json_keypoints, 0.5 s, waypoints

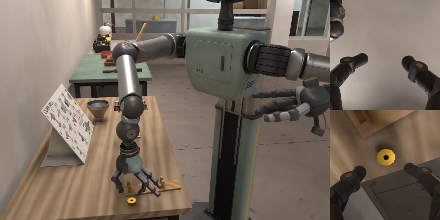R 571 19 63, 0 0 -100, -61 79 0, 52, tips 0 -35 145, 23 102 130, 0 34 147, -23 103 129. L 450 421 440, 72 -63 -29, 68 72 12, 46, tips 0 32 145, 23 -103 129, 0 -31 146, -23 -103 129. Base. Camera 1074 724 696, -64 -68 -36, -73 69 1
{"right": {"points": [571.0, 18.7, 183.4, 592.6, -9.2, 63.3, 548.8, 47.5, 63.6], "thumb": [0.0, -35.4, 144.8], "index": [23.0, 102.3, 129.5], "middle": [0.0, 33.9, 146.8], "ring": [-23.0, 102.6, 129.3]}, "left": {"points": [363.5, 496.6, 474.7, 472.4, 445.1, 443.8, 427.7, 397.4, 435.9], "thumb": [0.0, 32.5, 144.7], "index": [23.0, -102.9, 128.6], "middle": [0.0, -31.1, 146.5], "ring": [-23.0, -102.9, 128.8]}, "base": [0.0, 0.0, 0.000]}

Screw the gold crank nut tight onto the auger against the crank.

{"right": {"points": [567.5, 19.3, 150.9, 583.7, -1.7, 30.8, 550.6, 41.3, 31.0], "thumb": [0.0, -26.0, 143.4], "index": [23.0, 101.1, 130.7], "middle": [0.0, 19.2, 143.9], "ring": [-23.0, 100.9, 130.8]}, "left": {"points": [363.6, 496.4, 474.9, 472.6, 444.9, 443.9, 427.7, 397.0, 436.0], "thumb": [0.0, 32.2, 144.7], "index": [23.0, -103.0, 128.6], "middle": [0.0, -31.2, 146.4], "ring": [-23.0, -102.6, 129.0]}, "base": [0.1, -0.1, 0.000]}
